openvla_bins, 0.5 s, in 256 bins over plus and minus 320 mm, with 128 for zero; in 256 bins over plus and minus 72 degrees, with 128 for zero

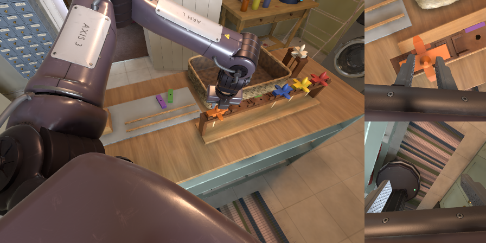R 554 162 333, 0 58 81, 80 48 -35, 110. L 143 -62 628, 4 28 96, 100 8 -6, 31. Base. Head 36 54. Camera 1542, 0 -58 -81

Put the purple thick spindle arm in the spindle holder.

128 128 128 128 128 128 255 112 112 123 125 123 121 93 128 128 128 128 128
